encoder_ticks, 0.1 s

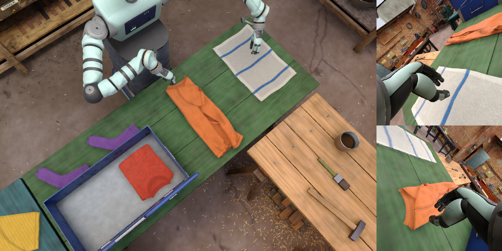R joints 85 58 -63 135 82 -93 98, 442 -57 124, 1 3 -100, 88 47 2, 20, tips 13 23 104, 17 56 105, 4 56 105. L joints 35 82 -12 90 120 -66 -1, 564 412 123, 7 -16 -98, -88 46 -13, 22, tips 13 -22 105, 18 -56 105, 3 -56 105. Torso joints 159. Base. Camera 1024 -416 1470, -23 20 -95, 61 79 2
3019,2708,1330,3584,2980,989,3162,20,13,23,104,17,56,105,4,56,105,2445,2981,1908,3071,3415,1299,2041,22,13,-22,105,18,-56,105,3,-56,105,159,0,0,2048

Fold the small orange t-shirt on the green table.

3022,2712,1330,3586,2999,975,3156,20,13,23,104,17,56,105,4,55,105,2445,2981,1908,3071,3415,1299,2041,22,13,-22,105,18,-57,106,3,-57,106,159,0,0,2048
